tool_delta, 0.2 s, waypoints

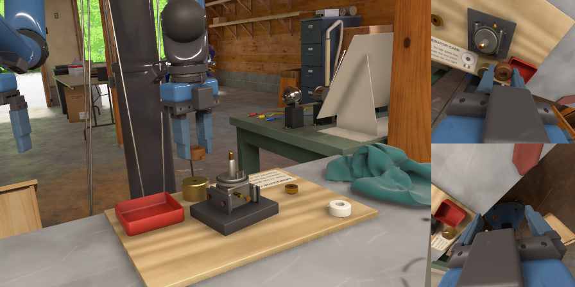R -397 153 646, 0 100 0, -99 0 11, 94. L -50 187 664, 0 100 0, -76 0 -65, 38. Base. Camera 334, -2 26 97, 100 6 0

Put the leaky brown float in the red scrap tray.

R500500500 L471534526499501493494 B500500500
